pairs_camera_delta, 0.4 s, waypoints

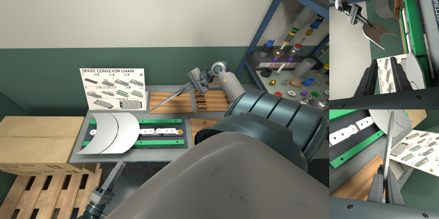R 78 -96 809, -69 34 64, -53 -84 -12, 6. L -204 258 662, 41 -76 52, 1 57 82, 30. Base. Head -43 54. Camera 852, 0 -58 -81

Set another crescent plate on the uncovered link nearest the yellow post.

R: position x=-81 y=+110 z=-13 rotation rx=+13.7 ry=-26.0 rz=-0.7 grip=-6 | L: position x=+0 y=+0 z=+0 | base forward=+0 left=+0 turn_left=+0.0
